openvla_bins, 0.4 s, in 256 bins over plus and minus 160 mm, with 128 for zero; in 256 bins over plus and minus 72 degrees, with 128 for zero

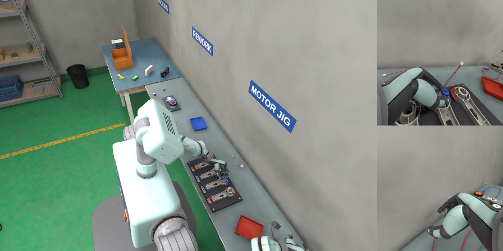R 411 437 866, 47 0 88, 80 42 -43, 23, tips 13 15 104, 13 64 105, 6 36 62. L 183 270 1193, 23 95 -20, -95 17 -25, 7, tips 11 -26 104, 13 -53 105, 6 -37 54. Base. Camera 1080, 0 -71 -70

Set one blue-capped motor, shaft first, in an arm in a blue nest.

128 128 128 128 128 128 72 128 128 128 128 128 128 128 128 128 127 129 128 130 131 124 0 129 128 128 128 128 128 128 128 128 128 128 128
